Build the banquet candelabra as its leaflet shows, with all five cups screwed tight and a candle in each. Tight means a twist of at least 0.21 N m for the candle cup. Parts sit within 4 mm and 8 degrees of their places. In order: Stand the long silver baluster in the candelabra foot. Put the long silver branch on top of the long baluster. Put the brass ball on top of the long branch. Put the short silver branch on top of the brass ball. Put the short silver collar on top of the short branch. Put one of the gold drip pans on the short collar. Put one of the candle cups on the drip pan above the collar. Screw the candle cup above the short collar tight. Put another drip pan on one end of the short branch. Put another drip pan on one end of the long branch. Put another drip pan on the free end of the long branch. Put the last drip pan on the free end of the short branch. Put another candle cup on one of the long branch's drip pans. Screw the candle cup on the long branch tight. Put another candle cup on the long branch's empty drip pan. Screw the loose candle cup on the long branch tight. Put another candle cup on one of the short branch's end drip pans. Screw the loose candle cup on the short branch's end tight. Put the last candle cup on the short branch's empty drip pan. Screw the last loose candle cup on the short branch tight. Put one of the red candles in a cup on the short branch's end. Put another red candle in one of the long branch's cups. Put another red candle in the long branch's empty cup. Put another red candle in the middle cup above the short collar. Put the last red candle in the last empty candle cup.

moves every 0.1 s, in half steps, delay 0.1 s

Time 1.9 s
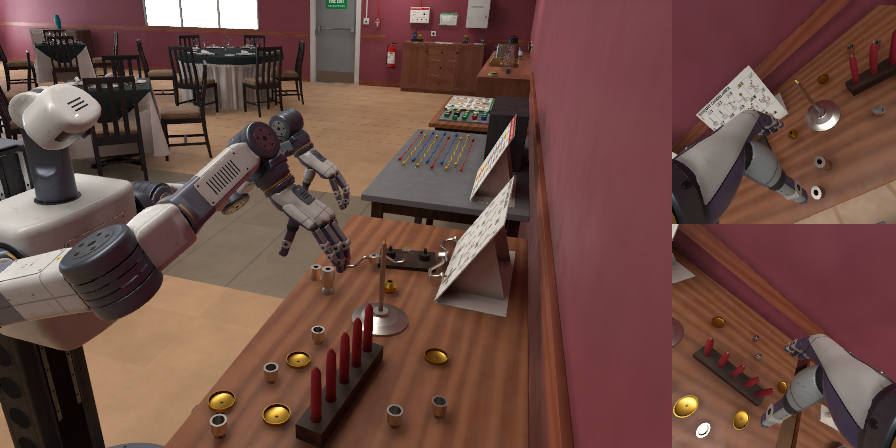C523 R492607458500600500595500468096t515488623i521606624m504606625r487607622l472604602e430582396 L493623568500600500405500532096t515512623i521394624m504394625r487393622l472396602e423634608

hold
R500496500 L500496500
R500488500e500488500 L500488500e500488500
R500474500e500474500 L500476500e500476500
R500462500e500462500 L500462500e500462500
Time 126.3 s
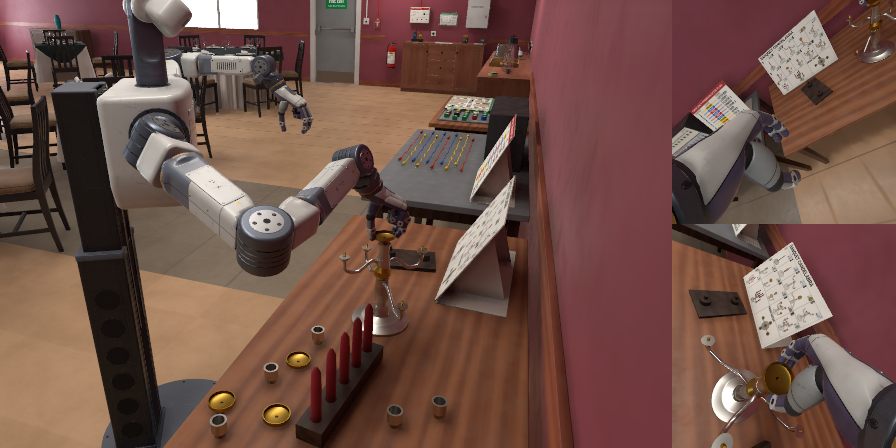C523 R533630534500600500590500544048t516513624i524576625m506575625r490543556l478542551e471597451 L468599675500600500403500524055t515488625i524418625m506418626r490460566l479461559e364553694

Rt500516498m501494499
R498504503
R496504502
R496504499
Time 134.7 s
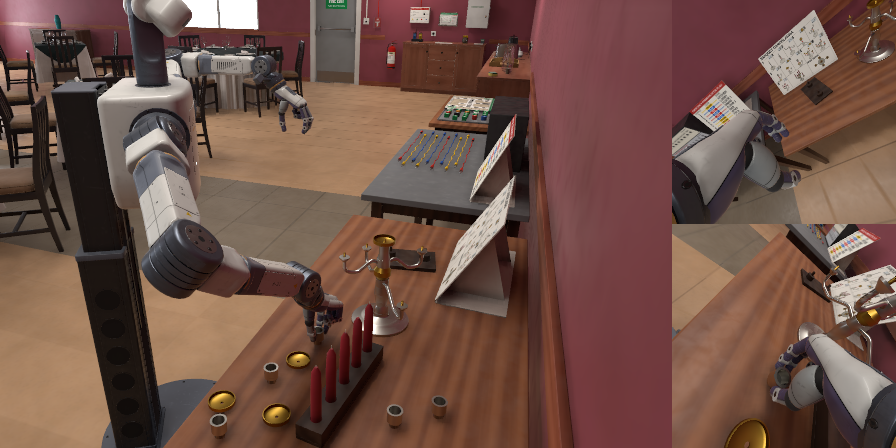C523 R493684509500600500548500588026t515523625i524564626m506563626r490540566l479539560e442594429 L468599675500600500403500524055t515488625i524418625m506418626r490460566l479461559e364553694

Rt501517496i499491497m500495497r500500497l500500497
Rt502520495i498490497m500493497l501500497
Rr500500497
R500494500i498489497m499493497r500500497l501501498
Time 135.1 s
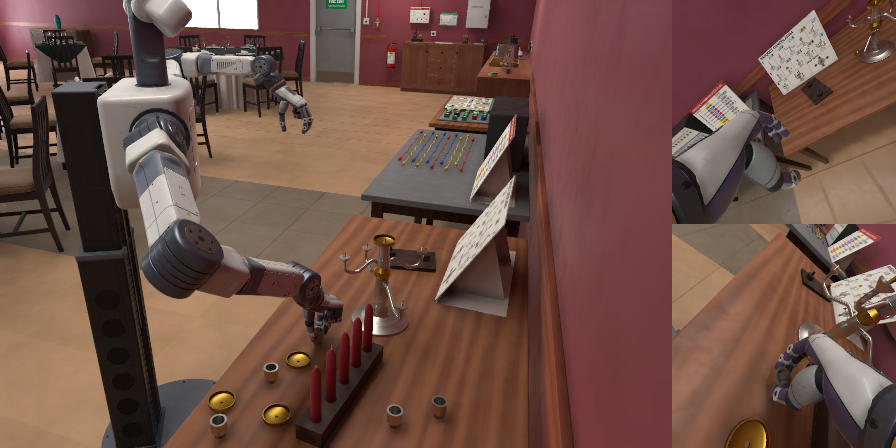C523 R493684508500600500548500588023t515525624i524563626m506563625r490540564l479539557e442594429 L468599675500600500403500524055t515488625i524418625m506418626r490460566l479461559e364553694

R500484500t502513497i499492498m500495498r500500497l501500498
R500476500r500500497l500500498
R500472500r500500497l500500498
R500476500t501514496i498491497l500500498
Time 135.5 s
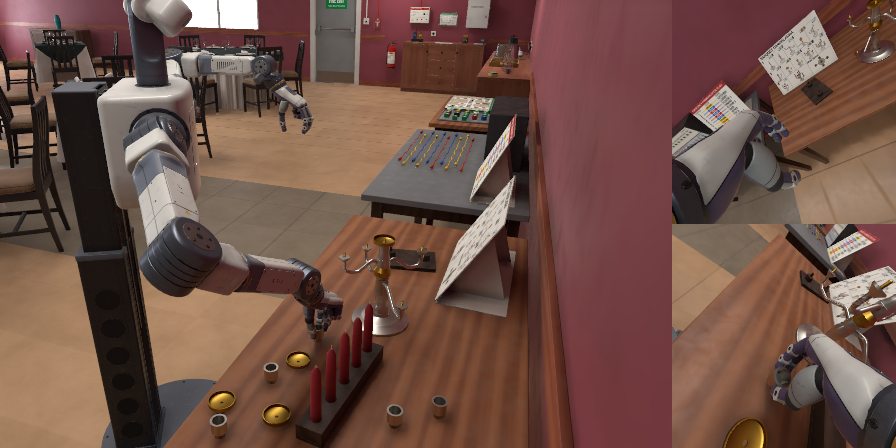C523 R492681508500600500548500588023t515525625i524563626m507563625r490540560l479540555e441592428 L468599675500600500403500524055t515488625i524418625m506418626r490460566l479461559e364553694

Rt501516496i498490497m499494498r500501497l500501498
Rt502518495i498489497m499493498l500501498
hold
Rm500493497r499501499l500501499
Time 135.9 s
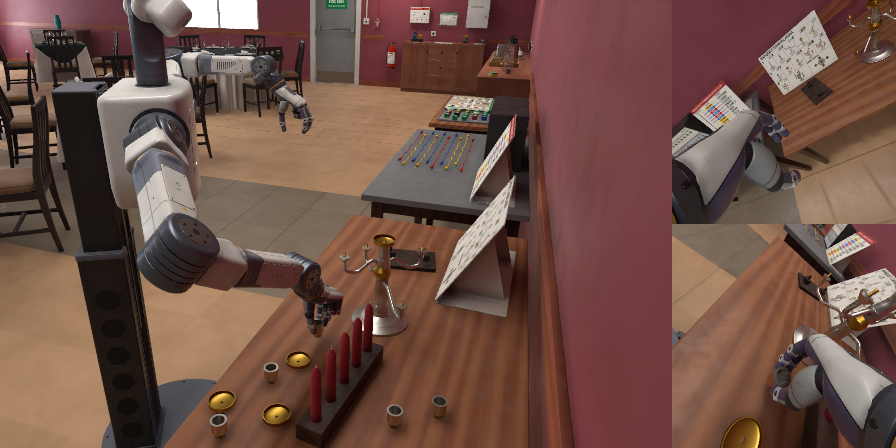C523 R493679508500600500548500588023t515526624i524563626m506563625r491541557l479541552e441591428 L468599675500600500403500524055t515488625i524418625m506418626r490460566l479461559e364553694

R500496500t502518495
R500484500500498500500
R502466501500494500500r500502499
R503446502500490500500
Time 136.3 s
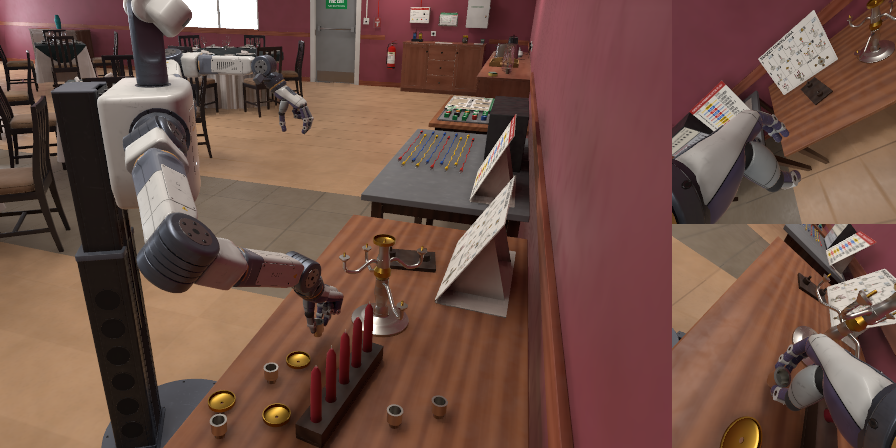C523 R493677508500600500547500588023t515526624i524563626m506563625r490542556l478542551e441589427 L468599675500600500403500524055t515488625i524418625m506418626r490460566l479461559e364553694

R505430503500488500500
R508414506500482500500
R515400510500476500500
R522396514499470502500
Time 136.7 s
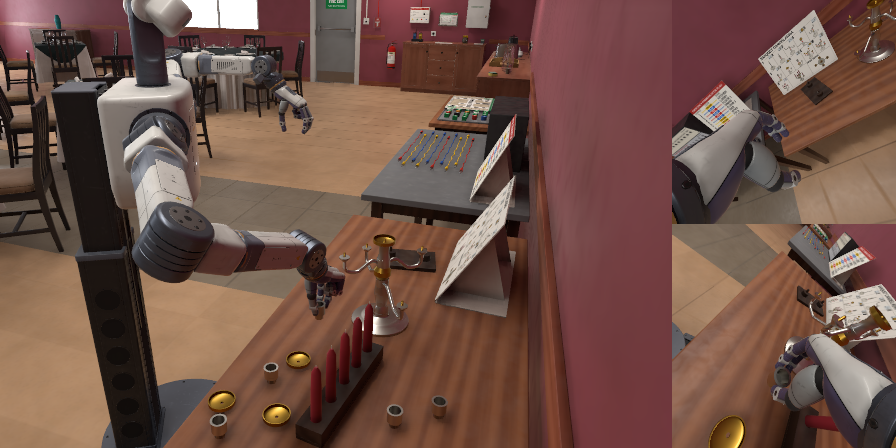C523 R494661509500600500537500593023t515526624i524563626m506563625r490543556l478542551e440583426 L468599675500600500403500524055t515488625i524418625m506418626r490460566l479461559e364553694

R525398517499464502500
R530406520500462500500
R533414519502460501500
R534424520501460503500
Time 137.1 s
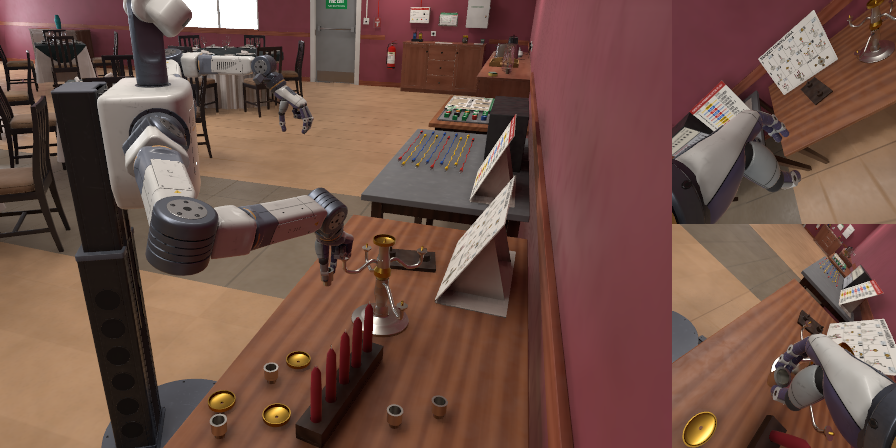C523 R500640513501600500513500599023t515526624i524563626m506563625r490543556l478542551e447584429 L468599675500600500403500524055t515488625i524418625m506418626r490460566l479461559e364553694

R538428523499462502500
R540428527500462500500
R545428530500462500500e576506555
R553428535500462500500e584496565
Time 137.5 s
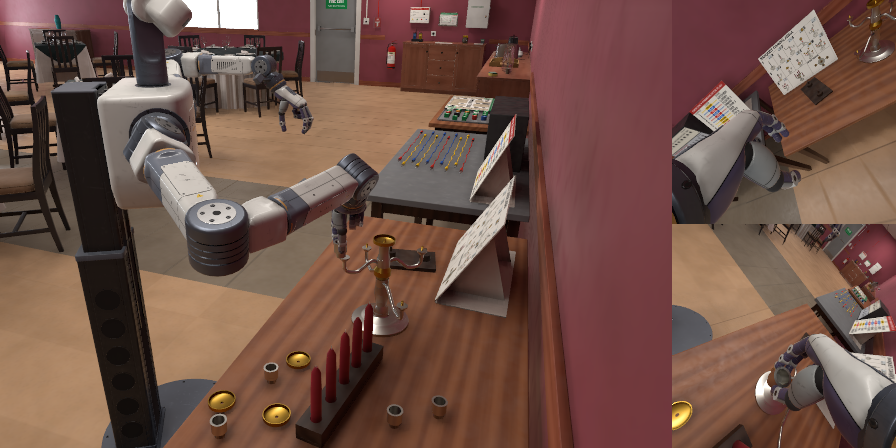C523 R507625518500600500484500599023t515526624i524563626m506563625r490543556l478542551e461587438 L468599675500600500403500524055t515488625i524418625m506418626r490460566l479461559e364553694

R561430538500464500500
R568440543500468500500
R573450546498472499500
R568472543497478501500
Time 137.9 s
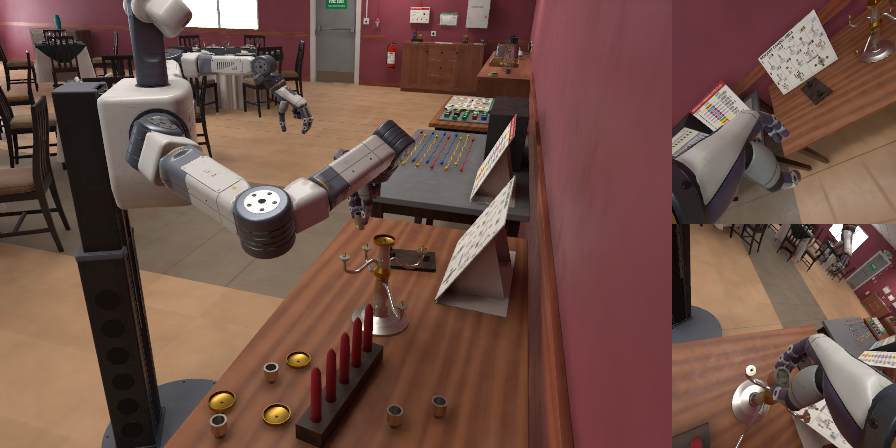C523 R521611526500600501460499592023t515526624i524563626m506563625r490543556l478542551e478585455 L468599675500600500403500524055t515488625i524418625m506418626r490460566l479461559e364553694

R555494536498484499500
R540522527500490500500
R526538515500492500500
R513542506500494500500
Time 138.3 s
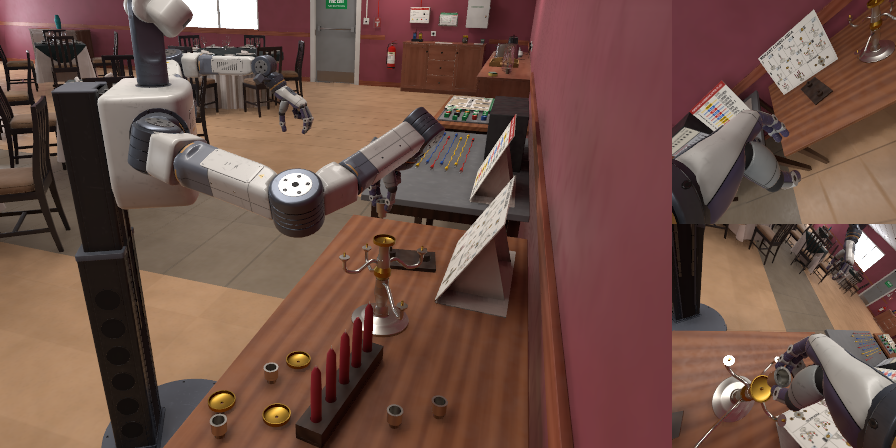C523 R531612533499600500450500587023t515526624i524563626m506563625r490543556l478542551e486585467 L468599675500600500403500524055t515488625i524418625m506418626r490460566l479461559e364553694

R503532502
R500518500
hold
hold
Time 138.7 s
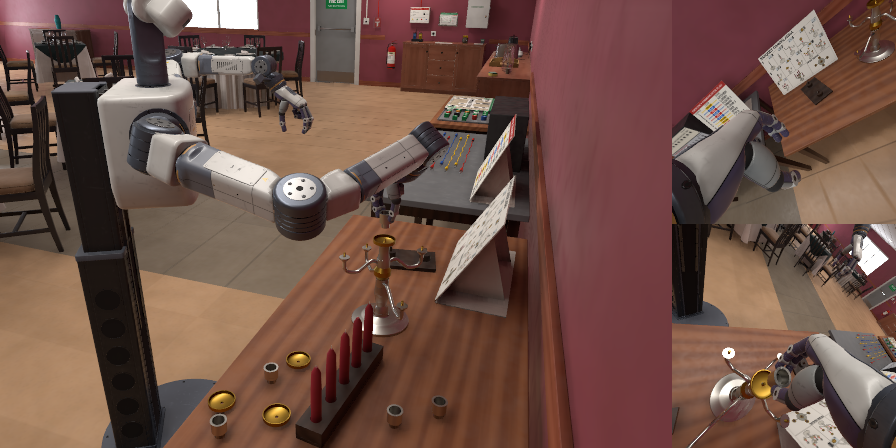C523 R532618533499600500448500586023t515526624i524563626m506563625r490543556l478542551e485587468 L468599675500600500403500524055t515488625i524418625m506418626r490460566l479461559e364553694

hold
R500514500
R501528503
R501534503
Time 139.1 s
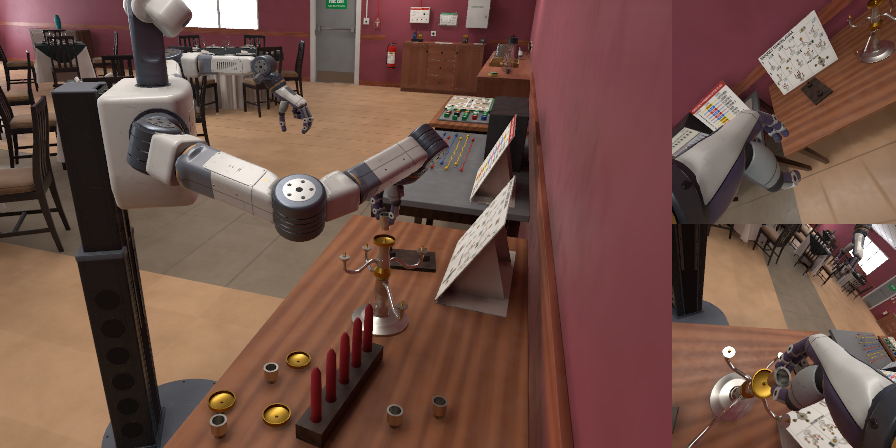C523 R532620534500600500449500586023t515526624i524563626m506563625r490543556l478542551e485589468 L468599675500600500403500524055t515488625i524418625m506418626r490460566l479461559e364553694

R500532500
R500526500
R500516500e498500496
R500512500
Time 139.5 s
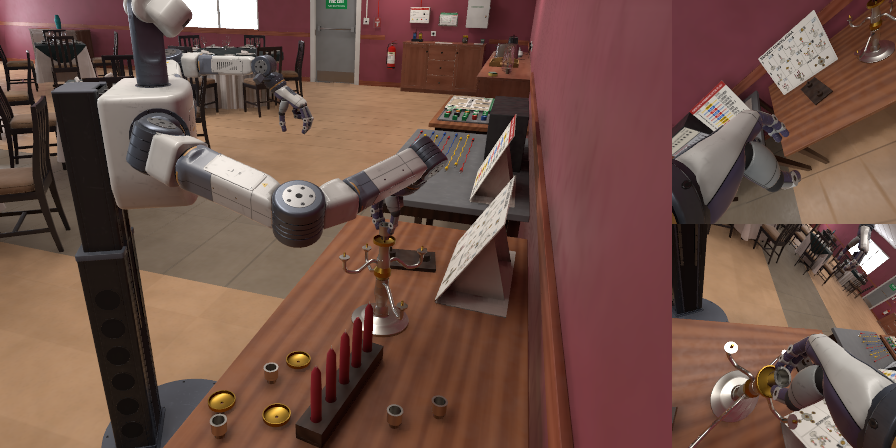C523 R532626534499600500448500586023t515526624i524563626m506563625r490543556l478542551e484590468 L468599675500600500403500524055t515488625i524418625m506418626r490460566l479461559e364553694

R501508498
R500506500
hold
hold
R500502500500520500500
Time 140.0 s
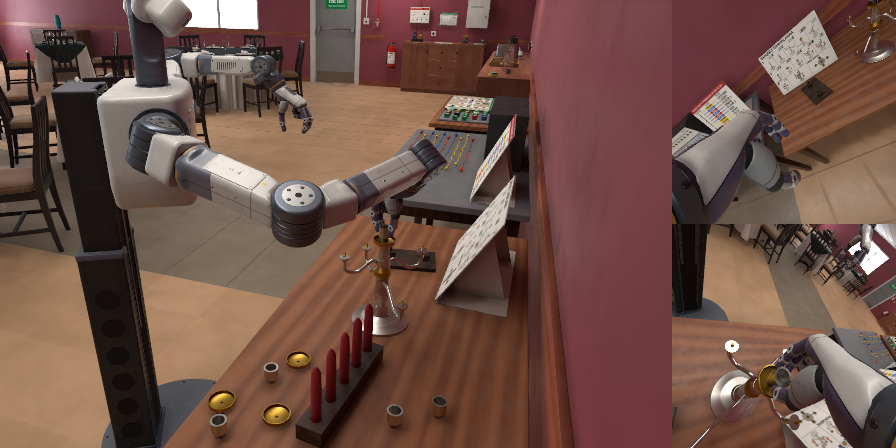C523 R532627534500600500448500586023t515526624i524563626m506563625r490543556l478542551e484591468 L468599675500600500403500524055t515488625i524418625m506418626r490460566l479461559e364553694

R500502500498544499500
R501504498498572499500t503518495i498489496m499494498
R501504498500592500500
R501502498501602498500e451494429
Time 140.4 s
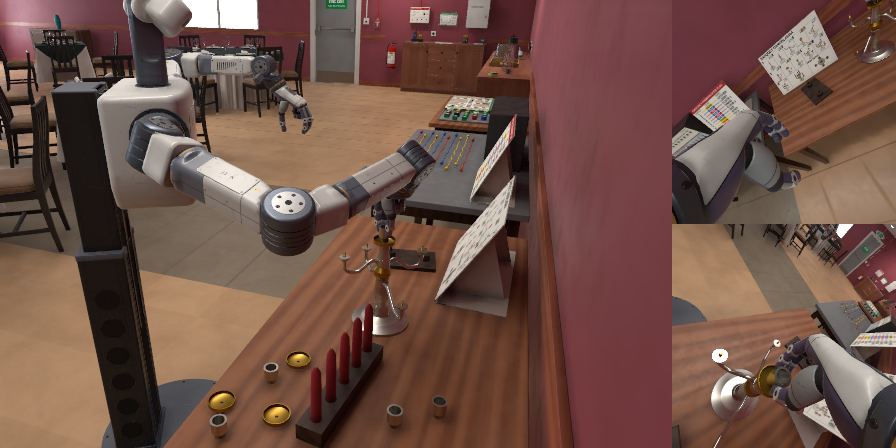C523 R533627534500600499493501600023t515526624i524563626m506563625r490543556l478542551e478592458 L468599675500600500403500524055t515488625i524418625m506418626r490460566l479461559e364553694

R501502498501604498500
R501502498503602499500
R501504498503600499500e477514480
R501502498500598500500
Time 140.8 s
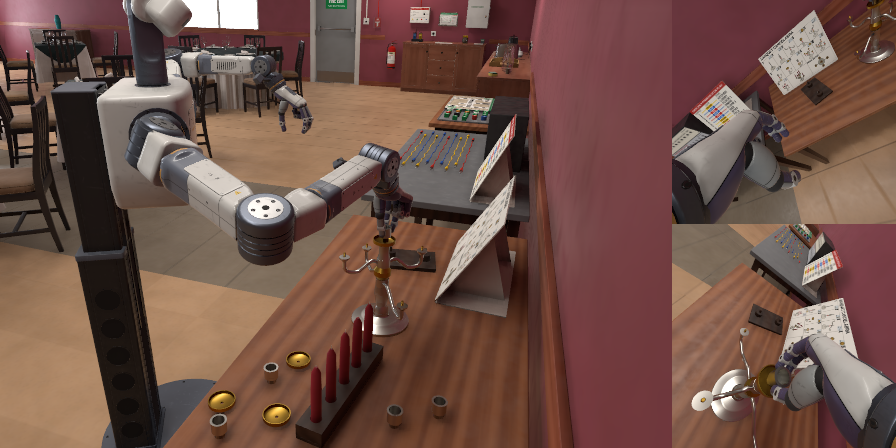C523 R533627533500600500561500579022t515526624i524563626m505563625r490543556l478542551e471591448 L468599675500600500403500524055t515488625i524418625m506418626r490460566l479461559e364553694

R503502499500598500500
R503504499500600500500
R500502500500602500500
R500502500498604499500e543512562
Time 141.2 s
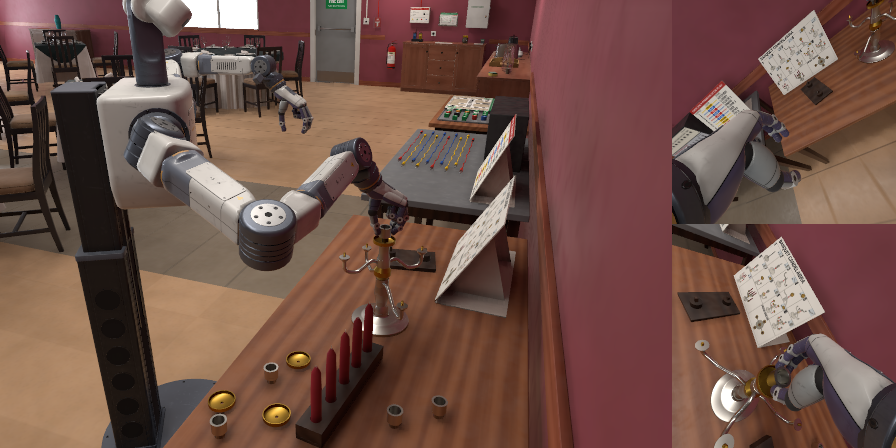C523 R533627533500600501598500519022t515526624i524563626m505562625r490543556l478542551e474595454 L468599675500600500403500524055t515488625i524418625m506418626r490460566l479461559e364553694

R502502501498602499500
R503502499497586501500
R502502501499566502500e531508559
R502498501499540502500
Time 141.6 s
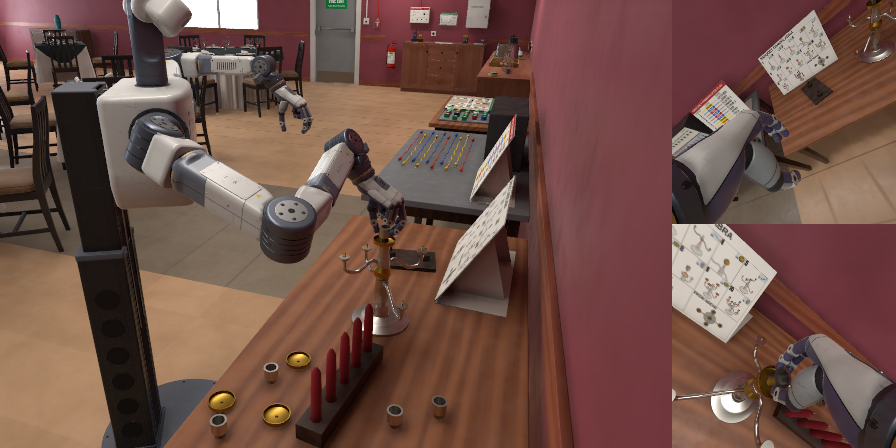C523 R533627533500600501591500458022t514525624i524563625m505562625r490543556l478542551e482597466 L468599675500600500403500524055t515488625i524418625m506418626r490460566l479461559e364553694

R503494499
R502494501
R502494501
hold
R502494501500500500500
hold
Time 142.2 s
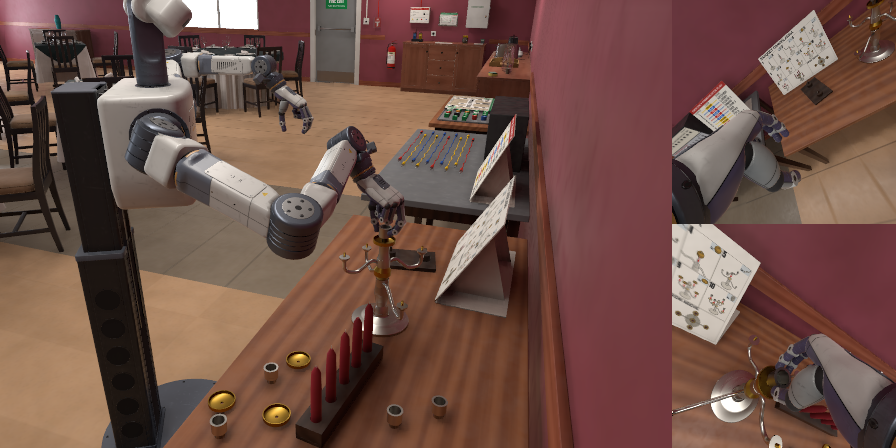C523 R533627533500600500588500452023t514525624i524563625m505562625r490543556l478542551e483597468 L468599675500600500403500524055t515488625i524418625m506418626r490460566l479461559e364553694

Rt502512497i499493498m500497499
R502494501500500500500t500502500i500499500m500499500
Rt500498500i500502500m500502500
Rt500497500i500504500m500504500
R500498500t501495500i500509500m500509500r500499501l500499501
Rr500499502l500498504
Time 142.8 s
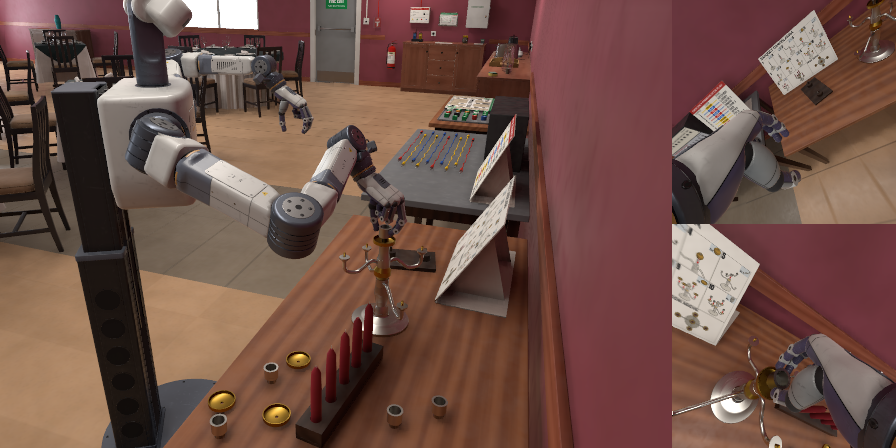C523 R533626533500600500588500452029t514522624i524566626m505565625r490543556l478542551e483597469 L468599675500600500403500524055t515488625i524418625m506418626r490460566l479461559e364553694

Rt501499500m501505500r500498506l500499503
Rt500502500i500501500r500499504l501499505
R500500500500492500500r500499507l501499504
R499500502500470500500t500502500r500499505l501499504
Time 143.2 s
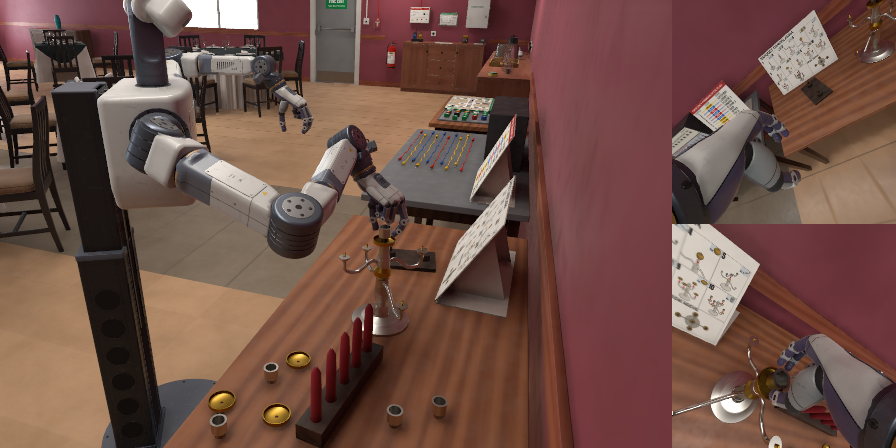C523 R533626533500600500588500452037t515520625i524572626m506572625r490541561l478540556e483597468 L468599675500600500403500524055t515488625i524418625m506418626r490460566l479461559e364553694

R498502499499444502500r500499503l500500502
R498502499500414500500r500500502l500500502
R498502499500394500500r500500501l500500501e453478419
R498502499500386500500
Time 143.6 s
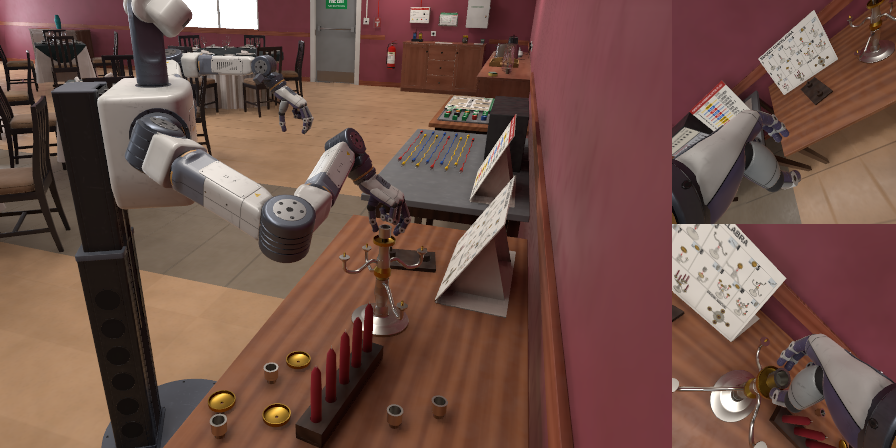C523 R533626533500600499600500498036t515522625i524572626m506572625r490540566l479539559e476594456 L468599675500600500403500524055t515488625i524418625m506418626r490460566l479461559e364553694

R498500499502388501500
R499500502503394499500e475474462
R502498501503402499500
R503500499503404499500
